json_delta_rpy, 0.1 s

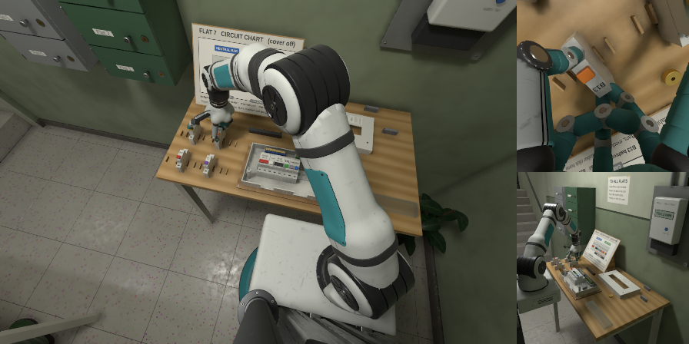R 491 468 62, 0 12 -99, 100 0 0, 29, tips 0 -47 147, 111 -36 130, 5 8 148, -6 8 147, 20 7 93. Base. Camera 3 204 760, 43 10 -90, 23 -97 0

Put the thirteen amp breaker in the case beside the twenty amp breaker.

{"arm": {"position": {"x": -0.1, "y": -0.5, "z": 11.8}, "grip": 0.09}}
